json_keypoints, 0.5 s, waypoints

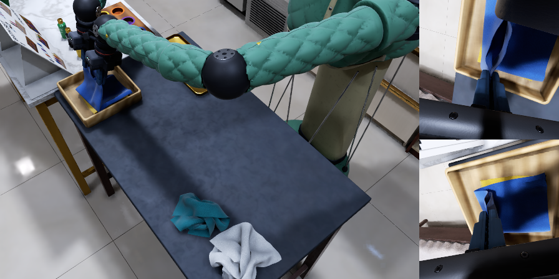R 839 -403 133, 30 10 -95, -94 -10 -31, 2. L 826 -296 134, 32 -3 -95, -94 -12 -32, 2. Base. Camera 992 712 1104, -30 -50 -81, -86 51 0
{"right": {"points": [802.2, -415.5, 246.8, 849.2, -401.9, 136.7, 828.4, -404.1, 129.7]}, "left": {"points": [787.2, -291.8, 247.5, 815.6, -297.1, 130.5, 836.7, -294.4, 137.6]}, "base": [0.0, 0.0, 0.000]}

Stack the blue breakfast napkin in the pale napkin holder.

{"right": {"points": [756.3, -420.5, 208.6, 806.4, -406.5, 100.0, 787.8, -408.5, 93.0]}, "left": {"points": [742.1, -297.2, 212.4, 775.5, -301.7, 96.8, 794.1, -299.3, 103.8]}}
